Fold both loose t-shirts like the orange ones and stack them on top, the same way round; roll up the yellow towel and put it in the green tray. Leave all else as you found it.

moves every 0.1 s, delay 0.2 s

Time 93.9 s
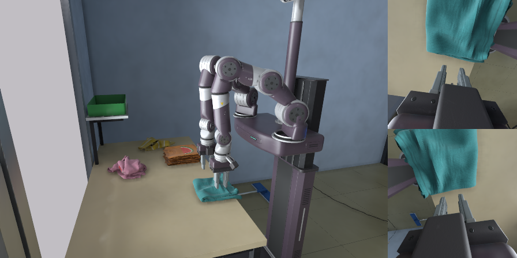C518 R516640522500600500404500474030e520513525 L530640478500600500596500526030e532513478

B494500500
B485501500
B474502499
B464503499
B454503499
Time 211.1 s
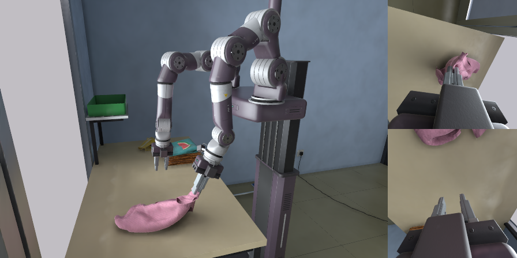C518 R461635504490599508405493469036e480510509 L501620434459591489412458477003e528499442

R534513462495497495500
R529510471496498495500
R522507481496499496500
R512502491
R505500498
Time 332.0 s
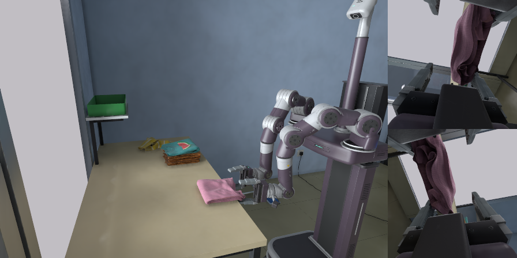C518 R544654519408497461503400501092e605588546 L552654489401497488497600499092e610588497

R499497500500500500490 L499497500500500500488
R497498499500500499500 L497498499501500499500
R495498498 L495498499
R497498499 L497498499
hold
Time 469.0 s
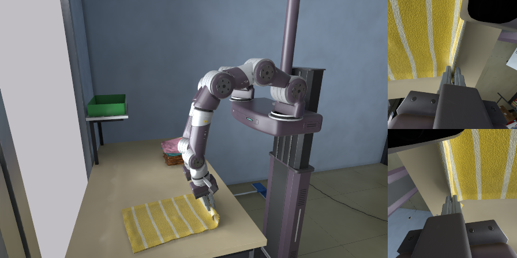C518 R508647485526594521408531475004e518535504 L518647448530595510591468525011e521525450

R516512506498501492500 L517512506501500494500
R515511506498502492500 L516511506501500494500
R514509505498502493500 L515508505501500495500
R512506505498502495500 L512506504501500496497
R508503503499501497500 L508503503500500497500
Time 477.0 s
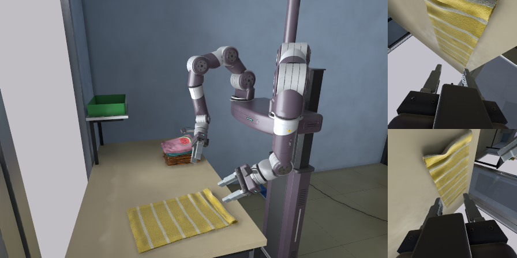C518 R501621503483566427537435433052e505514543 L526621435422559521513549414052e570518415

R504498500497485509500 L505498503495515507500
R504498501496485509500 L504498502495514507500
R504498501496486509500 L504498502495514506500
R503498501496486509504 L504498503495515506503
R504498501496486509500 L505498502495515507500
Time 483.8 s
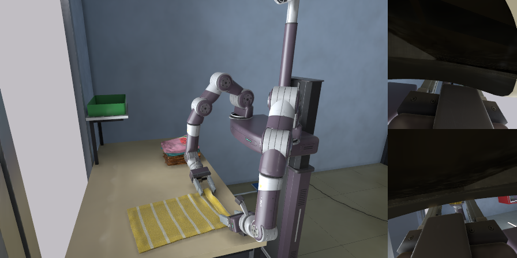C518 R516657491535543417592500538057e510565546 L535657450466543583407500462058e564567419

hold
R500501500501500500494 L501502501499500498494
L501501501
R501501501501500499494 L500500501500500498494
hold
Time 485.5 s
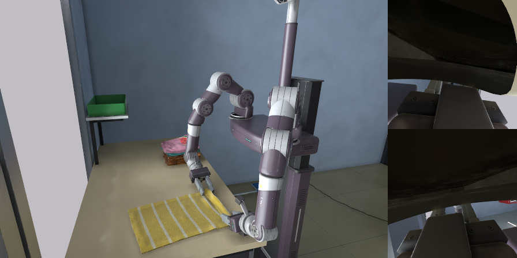C518 R516657491534543417592500538041e512565546 L535657450465543583408499462041e564567419

hold
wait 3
R501501501501500499503
hold
R501501501501500500497
hold
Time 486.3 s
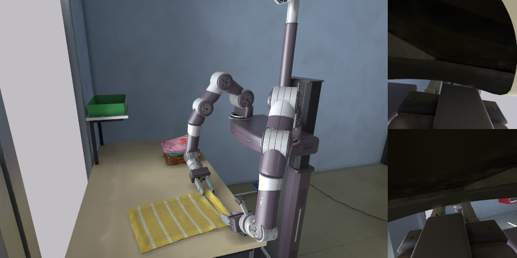C518 R516657491535543417592500538041e512565546 L535657450465543583408499462041e564567419

hold
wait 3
R501501501500500500503
hold
hold
R501501500501500499497
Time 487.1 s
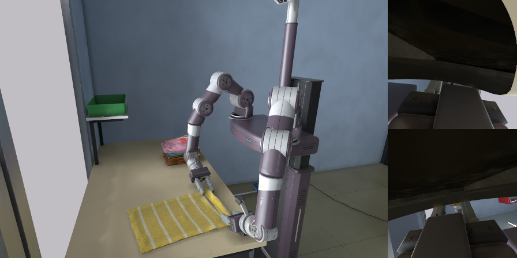C518 R516657491535543417592500538041e512565546 L535657450465543583408499462041e564567419

hold
R501501501501500500500
hold
hold
hold
hold
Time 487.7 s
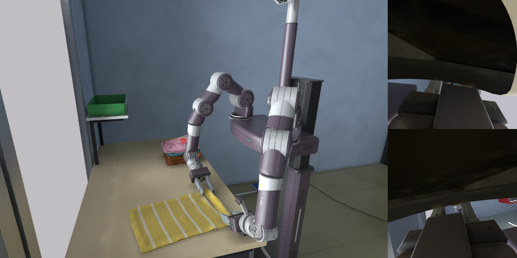C518 R516657491535543417592500538038e512565546 L535657450465543583408499462041e564567419

R501501501501500500503
hold
hold
R501501501501500500497
hold
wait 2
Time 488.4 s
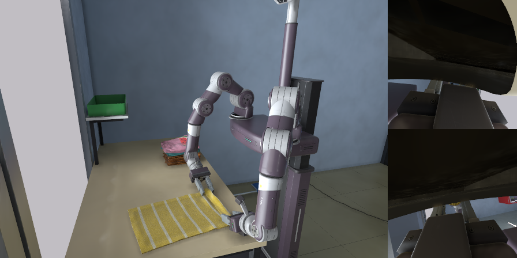C518 R516657491535544417592500538038e512565546 L535657450465543583408499462041e564567419

hold
hold
R501501501500500499503
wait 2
R501501501501500500497
R501501501501500500494 L500501501499500499494
R501501500501500500494
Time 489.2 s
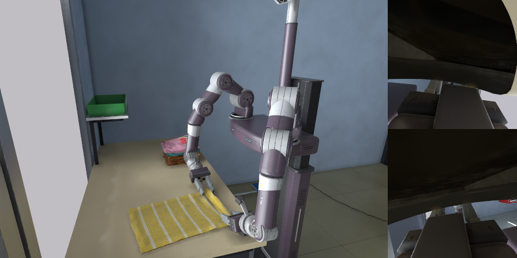C518 R516657491535543417592500538041e512565546 L535657450465543583408499462041e564567419

hold
R501501501501500500497 L501501501500500499496
hold
hold
R501501501500500500494 L501501502499500500494
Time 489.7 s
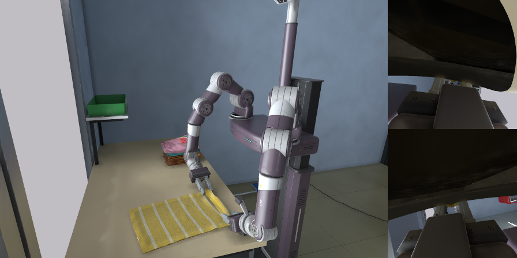C518 R516657491535544417592500538030e512565546 L535657450465543583408499462031e564567419

L500501501
R501501500501500500497 L500501501500500499496
hold
hold
R501501501500500500494 L501501501499500499494
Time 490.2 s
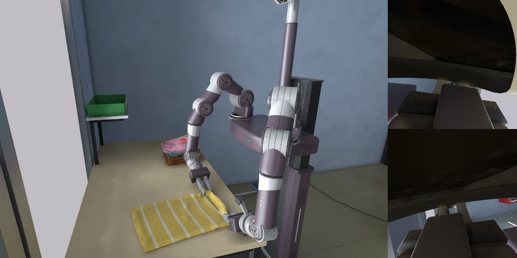C518 R516657491535543417592500538022e512565546 L534657450465543583408499462022e564567419

hold
R500501501500500500495 L500501501499500500495
hold
hold
hold
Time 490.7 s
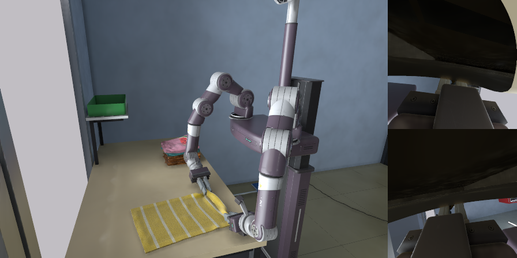C518 R516657491535543417592499538014e512565546 L534657450465543583408499461015e564566419

R500501500501500500495 L500500501500501499495
hold
hold
hold
R501501501500500501496 L501500501499500500496
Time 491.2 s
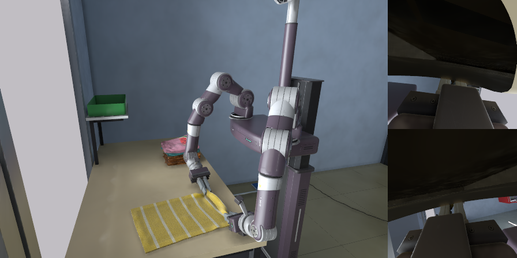C518 R516657491535543417592499538012e512565546 L534657450466543583407500462014e564567419

L500500501499500500504
R501501501501500500504
L501500501500500500504
hold
hold
R496489499498501498500 L495488499503499499500
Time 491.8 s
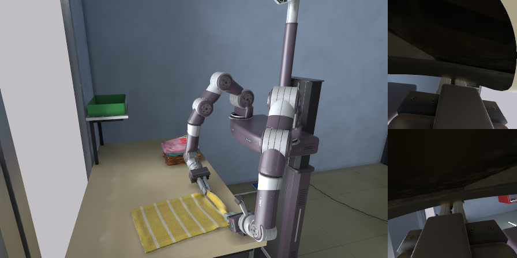C518 R516657491535543417592499538011e512565546 L534657450466543583407500462012e564566419

R491476497496502495500 L491476497506498499500
R489470496495502494504 L489470496508498499500
R489471496495501493500 L489470496509499499500
R487474494495501491500 L487473495510498498500
R484478493495502489500 L484477493511497497500
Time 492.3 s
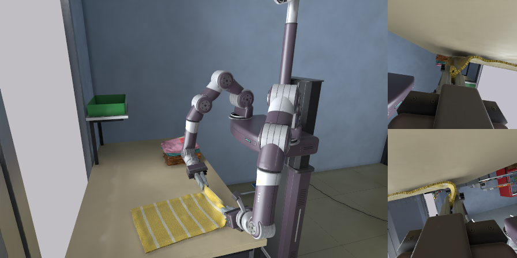C518 R512647489535537414593495536010e511561547 L530648448464537586409505460012e563562419

R483481493495503488500 L483480493512497496500
R483481494495503488500 L483481493512498496504
R484481494495502489500 L483480494512498496500
R484481494495502489500 L483480494512498495500
R483480493495502488500 L483480494512498495500
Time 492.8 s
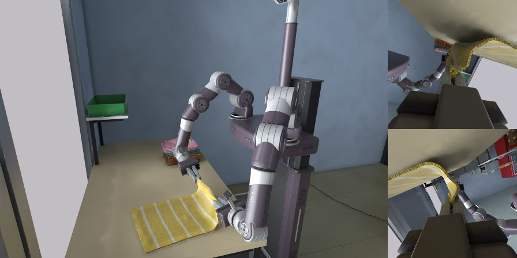C518 R503636486538522410592479534010e507560547 L522636444463522590411520459012e559562418

R484482494497502485500 L485482494512498493504
R491489497506504474500 L491489497515497478500
R497495500515505461500 L497495500519496462500
R501498501520505455500 L500498501520495455500
R501499501521504453500 L501499501520495453504
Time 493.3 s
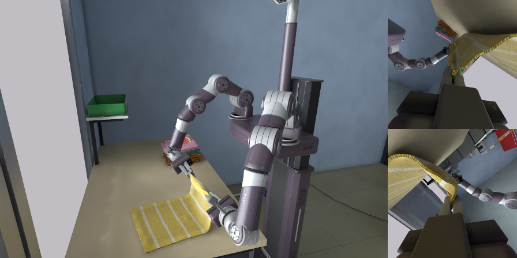C518 R496628482538509408580447528010e503562546 L514628441463509592423553464009e555564417

R501500501521504454500 L501499501520496453500
R501500501521505454500 L500499501520496452500
R501499501521505454500 L500500501519496452500
R501499501521505453500 L501500501520496453500
R501499502520504453500 L501499501520496453500
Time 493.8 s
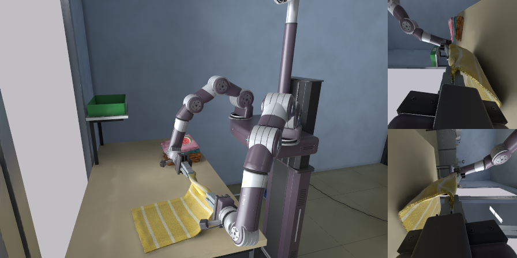C518 R496628482538509408508401493009e500561545 L514628441462508592499600491009e554563415

R500499501520504453500 L501498501520496453500
R500500501521504454504 L501499501520496453500
R501499501521504454500 L501499502520496453504
R501499501521505453500 L501499501520496452500
R501499501520504456500 L500499501518496456500
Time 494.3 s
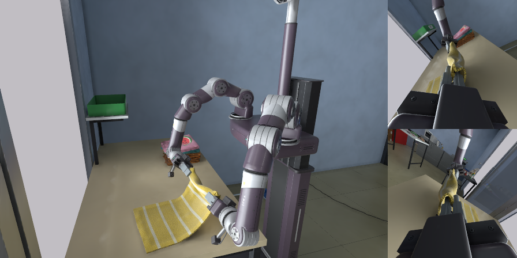C518 R496628482539509408429439464008e497560544 L514628441462508592575560526008e553562413

R500499502512502473500 L500499501511498472500
R500499502504501490500 L501499501504499490500
hold
R501499501
hold
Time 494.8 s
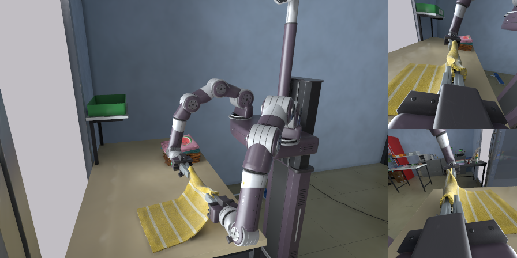C518 R496628483539509408408491461008e496559544 L514628441462509592592509538008e552561412

hold
R501499501509502480500 L500499501508499481500
R501499501518504461500 L500499501517497461500
R501499502520504454500 L501499501520496453500
R501499502520504453500 L501499501520496453500
R501499501521504453500 L501499502520496453500
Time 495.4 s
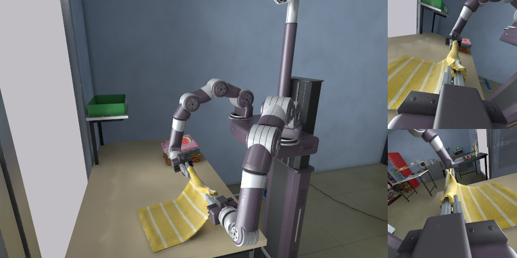C518 R496628482538509408409522464008e495558544 L514628441462509592590478539008e552561412

R501499501521504453500 L500499502520496453500
R501499501520505454500 L500499501520496453500
R501499501520505453500 L501499501520496452500
R500499501521504453500 L501499501520495452500
R501499502521504453500 L501498501520495453500
